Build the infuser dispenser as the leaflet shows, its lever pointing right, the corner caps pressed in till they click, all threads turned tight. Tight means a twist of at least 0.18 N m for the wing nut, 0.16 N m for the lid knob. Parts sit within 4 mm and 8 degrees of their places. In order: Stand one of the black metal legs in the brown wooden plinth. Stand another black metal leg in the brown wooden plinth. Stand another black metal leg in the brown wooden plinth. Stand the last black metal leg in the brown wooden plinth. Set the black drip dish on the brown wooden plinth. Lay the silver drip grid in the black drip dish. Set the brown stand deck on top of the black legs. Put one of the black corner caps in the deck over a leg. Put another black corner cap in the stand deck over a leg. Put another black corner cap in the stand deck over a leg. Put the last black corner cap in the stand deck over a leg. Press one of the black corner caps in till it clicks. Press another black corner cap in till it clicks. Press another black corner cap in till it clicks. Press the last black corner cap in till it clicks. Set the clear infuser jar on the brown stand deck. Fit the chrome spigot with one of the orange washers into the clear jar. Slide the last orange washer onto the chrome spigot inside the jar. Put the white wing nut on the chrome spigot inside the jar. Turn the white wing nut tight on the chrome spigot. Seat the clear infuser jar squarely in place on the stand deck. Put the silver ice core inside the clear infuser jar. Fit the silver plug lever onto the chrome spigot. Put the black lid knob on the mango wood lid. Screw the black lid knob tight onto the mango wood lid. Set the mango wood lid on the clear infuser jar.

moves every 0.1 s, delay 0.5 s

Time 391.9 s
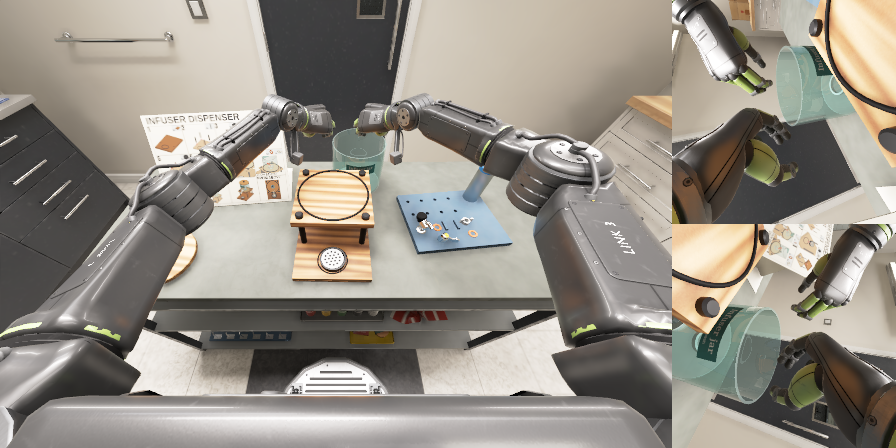C552 R527595419521566572404500529036t515521624i524572625m506572625r490540566l479539560e574552312 L482595420480566573404500473036t515479624i524428625m506428625r490460566l479461560e431566314 E500552

B504483500
hold
hold
hold
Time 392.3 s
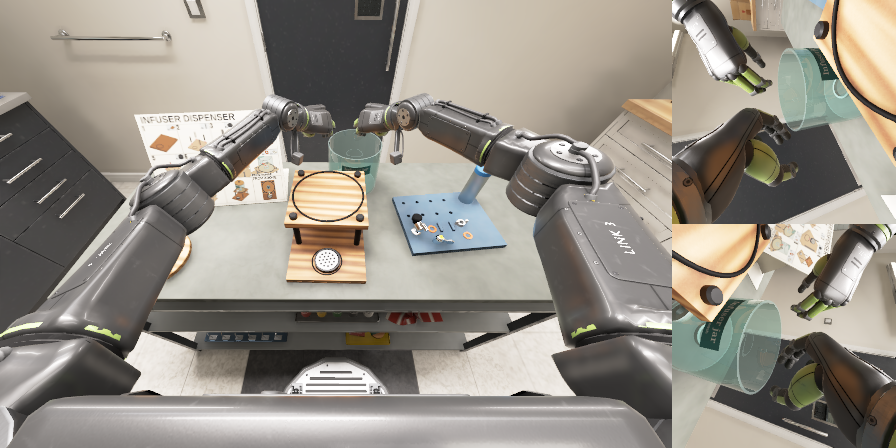C552 R527595419522565572404500529036t515521624i524572625m506572625r490540566l479539560e575552312 L483595420480566573404500474036t515479624i524428625m506428625r490460566l479461560e433566315 E500552

hold
hold
hold
hold
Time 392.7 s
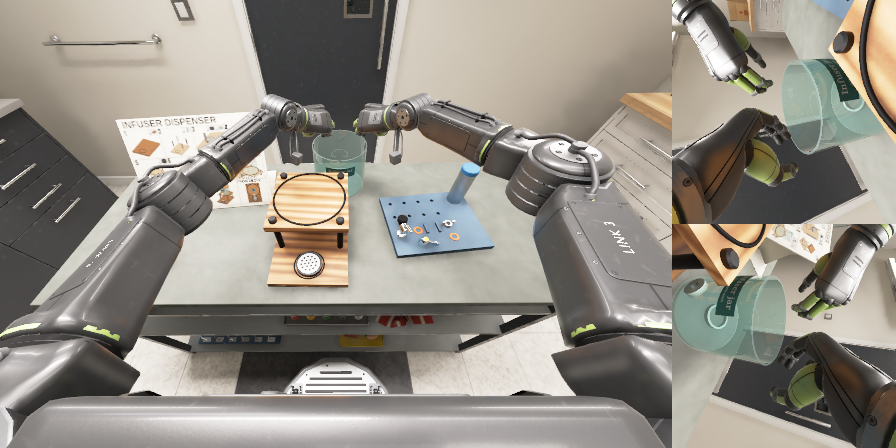C552 R525595419521566572404500528036t515521624i524572625m506572625r490540566l479539560e572552312 L480595420480566573404500473036t515479624i524428625m506428625r490460566l479461560e428566314 E500552

hold
hold
R497507499 L496507498
R497517501500499500500 L495516499500501500500
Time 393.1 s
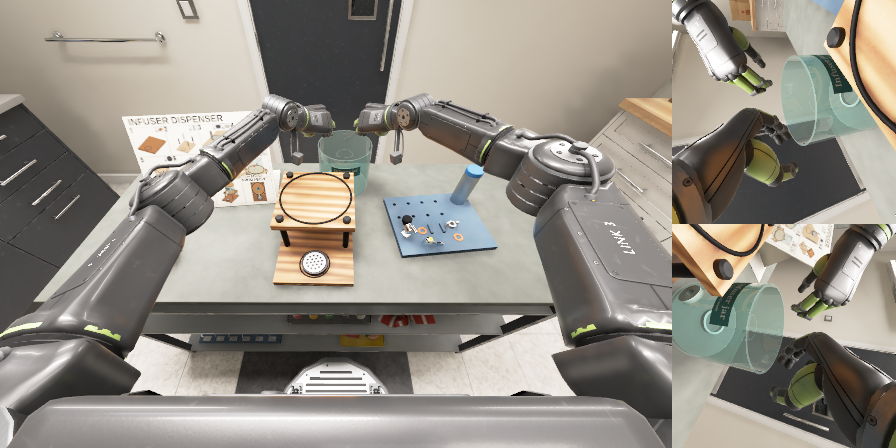C552 R527595419521566572404500529036t515521624i524572625m506572625r490540566l479539560e574552312 L482595420480566573404500474036t515479624i524428625m506428625r490460566l479461560e430566314 E500552

R497524501500498500500 L497522499500502500500
R498524500 L498522498
R500523499 L499521498
R499520498 L500519497
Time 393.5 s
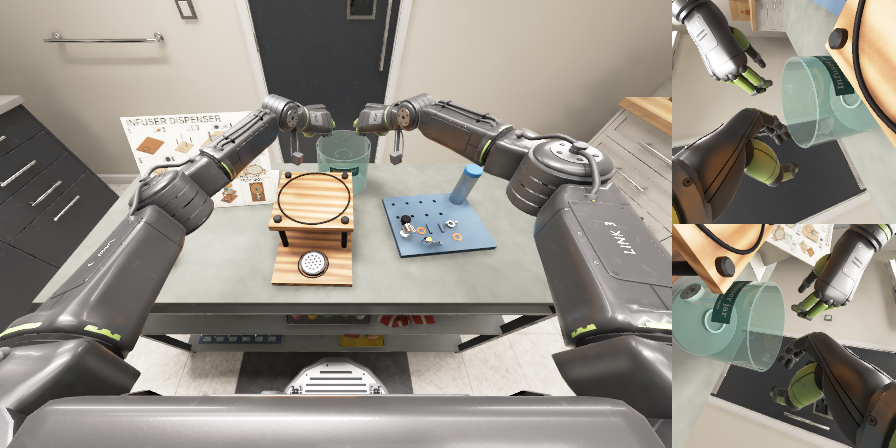C552 R527596419522565572404500529036t515521624i524572625m506572625r490540566l479539560e574553312 L481596420480566573404500473036t515479624i524428625m506428625r490460566l479461560e431566314 E500552

R499516497 L500515497
R500512497 L499512497
R500506497
L500500498
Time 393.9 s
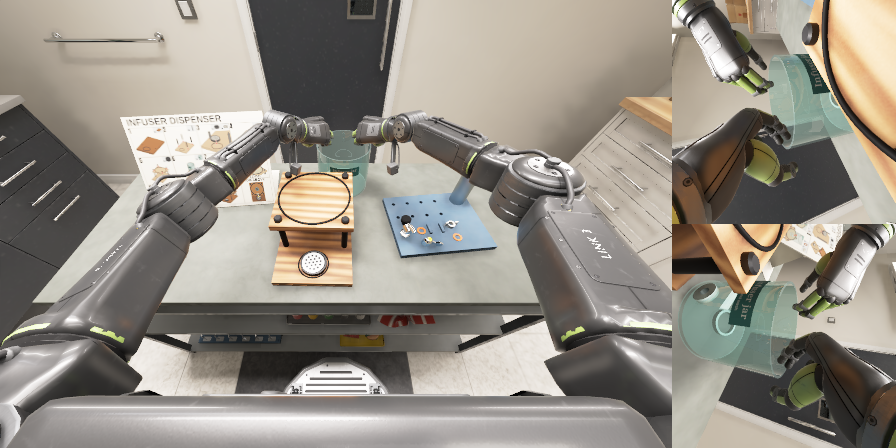C552 R526607420520566573404500527036t515521624i524572625m506572625r490540566l479539560e570560312 L480606420481566573403500475036t515479624i524428625m506428625r490460566l479461560e431571313 E500552

hold
hold
hold
hold
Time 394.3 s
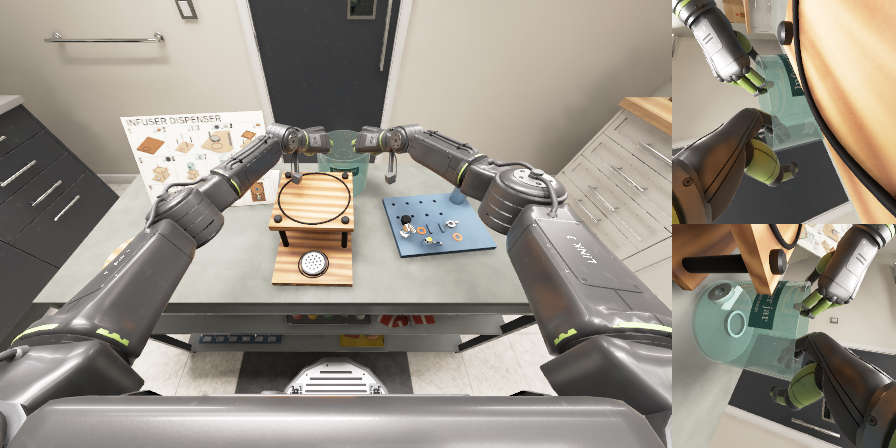C552 R526613420520566573404500527036t515521624i524572625m506572625r490540566l479539560e568564312 L480612420481566573403500475036t515479624i524428625m506428625r490460566l479461560e433574312 E500552

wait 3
Rt500505500i500496500m500496500 Lt500495500i500505500m500505500
hold
Ri500496500m500496500 Lt500495500i500505500m500505500
Rt500504500i500496500m500496500 Lt500495500i500505500m500505500
Rt500504500i500496500m500496500 Lt500496500i500505500m500505500
Rt500504500i500496500m500496500 Lt500496500i500505500m500505500
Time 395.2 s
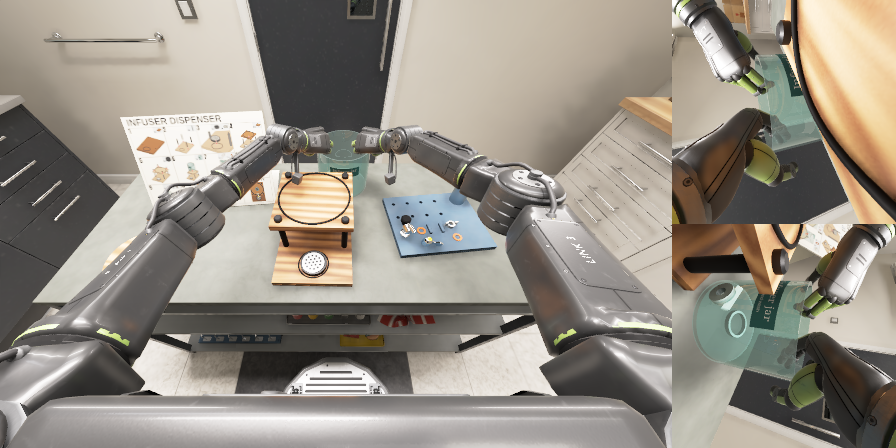C552 R526613420520566573404500527034t515522624i524572625m506571625r490540566l479539560e568564312 L480612420481566573403500475035t515478624i524429625m506428625r490460566l479461560e433574312 E500552

Rt500504500i500495500m500496500 Lt500496500i500505500m500505500
Rt500504500i500496500m500496500 Lt500496500i500505500m500501500
Rt500504500i500495500m500496500 Lt500495500i500505500
Rt500504500i500495500m500495500 Lt500495500i500506500m500499499
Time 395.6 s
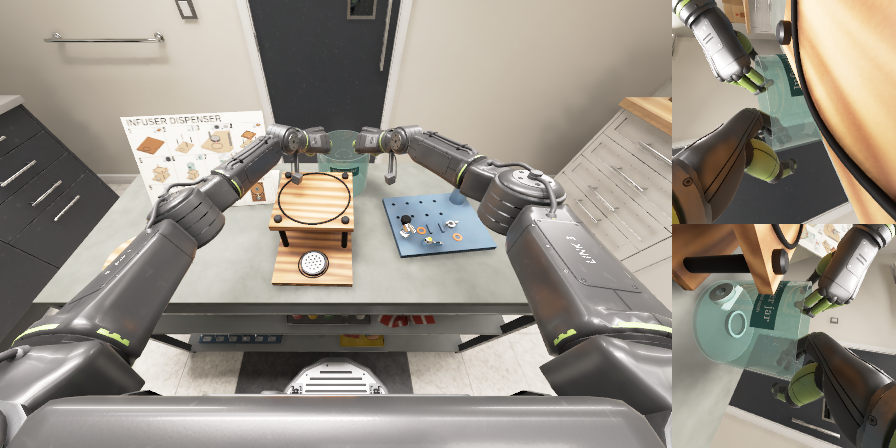C552 R526613420520566573404500527023t515528624i524566625m506566625r490540566l479539560e568564312 L480612420481566573403500475021t515472624i524436625m506435625r490460566l479461560e433574312 E500552

Rt500504500i500495500m500496500 Lt500495500i500501500
Rt500504500i500495500m500495500 Lt500495500i499500499
Rt500504500i500495500m500495500 Lt500495500
Rt500499500i500495500m500495500 Lt500495500
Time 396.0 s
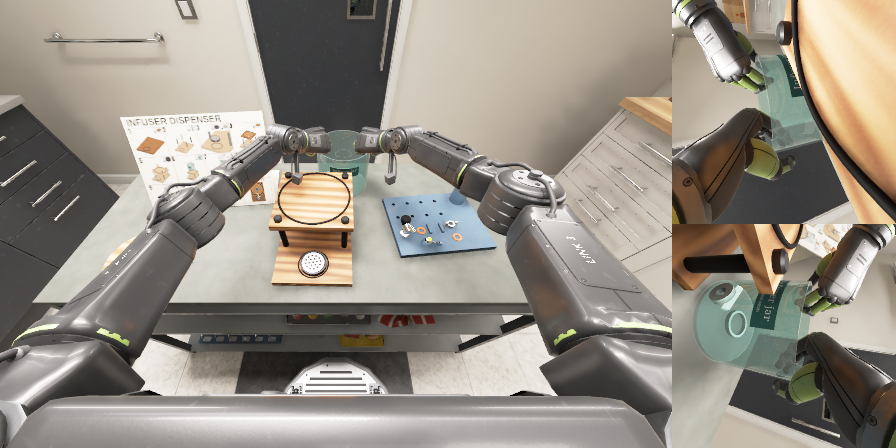C552 R526613420520566573404500527013t515533624i524561625m506561625r490540566l479539560e568564312 L480611420481566573403500475013t515467624i524441626m506437626r490460566l479461560e433574312 E500552

Rt500505498i500498499m500498499 Lt500499499i500502499
Rt501516494i498494497m500494496r500500498l500501498 Lt500494497i499505499m500503499r500500498l500500499
Rt503526489i497491495m499490494r500500497l500500497 Lt501485493i499510497m499508497r500500497l500500497
R500498497t503527488i497489495m499488493r500500497l501500497 Lt503477489i498514495m499512495r500500497
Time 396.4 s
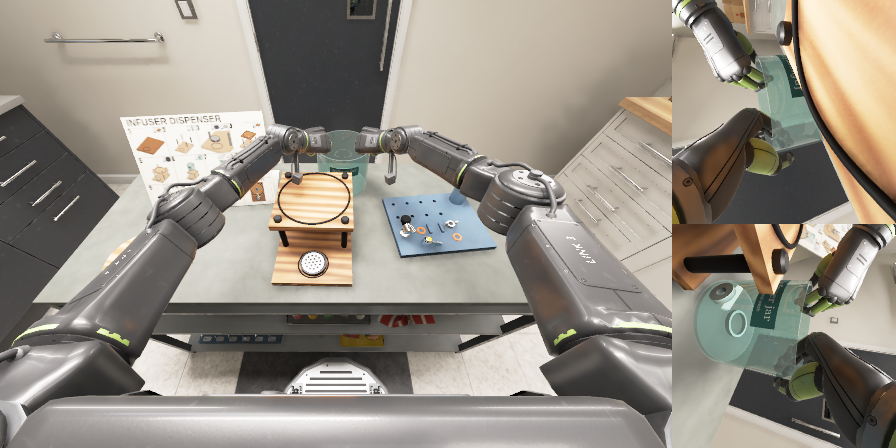C552 R526613420520566573404500527004t515536625i524555626m506555625r490540566l479539560e568564312 L480612420481566573403500475007t515461625i524441626m506437625r490460566l479461560e433574312 E500552

Rr500500497l501501497 Lt503477489r500500497l501500497
Rm499487493r500500497l501501497 Li497513495r500500497l501499498
Rr500500497 Lr500500497l501499498
Rr500500497l500500498 Lr500500497l500500498
